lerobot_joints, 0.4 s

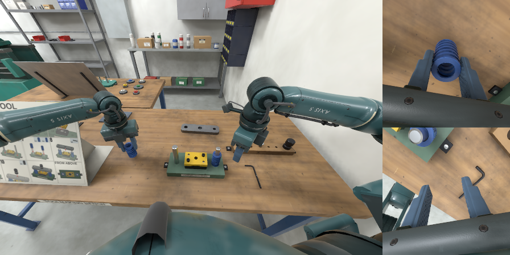R joints 84 64 -76 133 -87 98 -150, 331 -231 135, 0 0 -100, 62 -78 0, 43. L joints 90 35 -98 91 -90 83 -122, 500 156 66, 0 0 -100, 5 -100 0, 35. Torso joints 420. Base. Head -13 41. Camera 112 -18 475, 73 -16 -66, -22 -98 0
{"right_j1.pos": 83.6, "right_j2.pos": 64.2, "right_j3.pos": -76.4, "right_j4.pos": 132.6, "right_j5.pos": -86.9, "right_j6.pos": 97.8, "right_j7.pos": -150.4, "right_grip.pos": 39, "left_j1.pos": 90.2, "left_j2.pos": 35.0, "left_j3.pos": -97.5, "left_j4.pos": 90.5, "left_j5.pos": -89.7, "left_j6.pos": 82.5, "left_j7.pos": -121.7, "left_grip.pos": 32, "t1.pos": 419.5, "forward.pos": 0.0, "left.pos": 0.0, "turn_left.pos": 0.0, "pan.pos": -12.6, "tilt.pos": 41.3}

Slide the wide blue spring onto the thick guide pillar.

{"right_j1.pos": 83.7, "right_j2.pos": 64.2, "right_j3.pos": -76.3, "right_j4.pos": 132.6, "right_j5.pos": -86.7, "right_j6.pos": 97.9, "right_j7.pos": -150.4, "right_grip.pos": 39, "left_j1.pos": 96.2, "left_j2.pos": 29.6, "left_j3.pos": -95.1, "left_j4.pos": 94.8, "left_j5.pos": -84.7, "left_j6.pos": 87.3, "left_j7.pos": -100.3, "left_grip.pos": 22, "t1.pos": 418.9, "forward.pos": 0.0, "left.pos": 0.1, "turn_left.pos": 0.0, "pan.pos": -12.5, "tilt.pos": 41.3}
